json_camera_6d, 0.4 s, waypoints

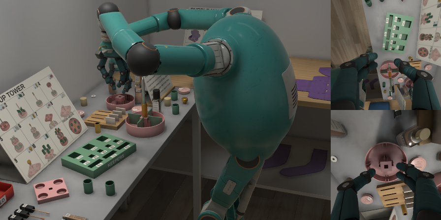R -204 -97 2174, 4 91 42, 84 20 -51, 46, tips 0 -32 146, 12 31 147, -12 31 147. L -174 -100 1666, 4 91 42, -86 -19 48, 36, tips 0 27 145, 12 -26 147, -12 -26 146. Base. Camera 914, -4 -90 -42
{"right": {"position": [-0.204, -0.097, 2.174], "rotation": [0.544, -0.376, 0.750, 0.838, 0.197, -0.509], "gripper": 0.046, "thumb": [0.000, -0.032, 0.146], "index": [0.012, 0.031, 0.147], "middle": [-0.012, 0.031, 0.147]}, "left": {"position": [-0.174, -0.100, 1.666], "rotation": [-0.510, 0.381, -0.771, -0.860, -0.185, 0.476], "gripper": 0.036, "thumb": [0.000, 0.027, 0.145], "index": [0.012, -0.026, 0.147], "middle": [-0.012, -0.026, 0.146]}, "base": [0.000, 0.000, 0.000]}

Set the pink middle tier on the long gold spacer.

{"right": {"position": [-0.205, -0.063, 2.187], "rotation": [0.536, -0.387, 0.750, 0.843, 0.194, -0.503], "gripper": 0.046, "thumb": [0.000, -0.032, 0.146], "index": [0.012, 0.031, 0.147], "middle": [-0.012, 0.031, 0.147]}, "left": {"position": [-0.175, -0.100, 1.666], "rotation": [-0.510, 0.382, -0.771, -0.859, -0.185, 0.476], "gripper": 0.036, "thumb": [0.000, 0.027, 0.145], "index": [0.012, -0.026, 0.147], "middle": [-0.012, -0.026, 0.146]}, "base": [0.000, 0.000, 0.000]}
